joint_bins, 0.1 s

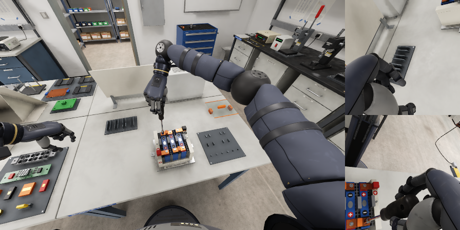R joints 91 5 -85 56 125 -102 -98, 507 28 304, 0 0 -100, -91 42 0, 27, tips 15 25 124, 24 67 125, 6 67 125, -10 40 64, -21 39 58. L joints 110 105 -112 122 97 -56 -21, 390 401 243, 0 0 -100, -82 57 0, 19, tips 15 -23 125, 16 -70 125, 6 -43 74, -10 -40 66, -21 -39 59. Torso joints 865. Base. Camera 129 -4 675, 67 -4 -74, -5 -100 0

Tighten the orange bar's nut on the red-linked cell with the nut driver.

126 142 131 148 126 152 162 31 128 128 128 128 127 128 128 127 128 128 128 127 128 128 127 128 128 128 129 127 128 129 49 128 128 128 128 128 128 128 128 128 128 128 128 128 128 128 128 128 128 128
